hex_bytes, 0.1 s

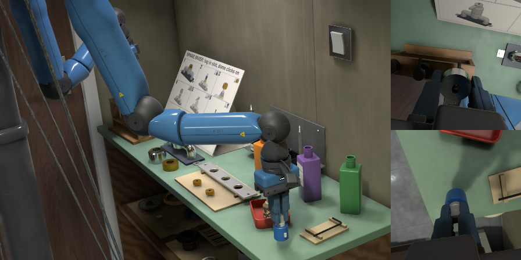R 125 715 1275, 1 100 0, 90 -1 43, 11. L -275 564 2097, 16 97 19, 47 10 -88, 38. Base. Camera 801, -4 35 94, 99 10 0

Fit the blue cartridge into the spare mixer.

81A8006E97FB7F888EFEE800800800800800800B39800800800
